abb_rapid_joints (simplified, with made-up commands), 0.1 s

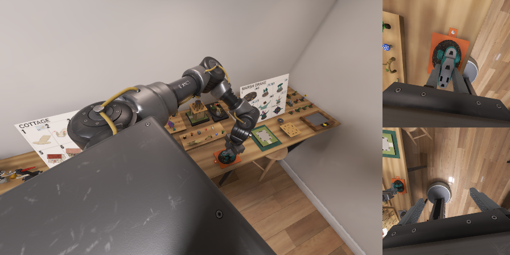R joints 131 33 -122 104 -75 31 156, 513 -280 449, 0 0 -100, 0 -100 0, 110. L joints 83 20 -120 94 -59 -9 -35, 486 176 83, 0 1 -100, -32 -95 -1, 29. Torso joints 920. Base. Head 50 53. Camera 98 57 758, 39 47 -80, 77 -64 0
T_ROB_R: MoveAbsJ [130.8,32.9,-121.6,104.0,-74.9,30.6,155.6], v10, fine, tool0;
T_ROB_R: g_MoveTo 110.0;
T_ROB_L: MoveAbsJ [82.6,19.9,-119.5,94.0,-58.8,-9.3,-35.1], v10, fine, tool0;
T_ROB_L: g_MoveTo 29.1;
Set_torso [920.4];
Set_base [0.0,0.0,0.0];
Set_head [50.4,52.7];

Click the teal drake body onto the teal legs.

T_ROB_R: MoveAbsJ [130.8,33.0,-121.7,104.0,-74.9,30.6,155.5], v10, fine, tool0;
T_ROB_L: MoveAbsJ [82.1,19.7,-119.6,93.6,-58.5,-9.5,-35.2], v30, fine, tool0;
T_ROB_L: g_MoveTo 0.4;
Set_base [-0.1,0.0,0.0];
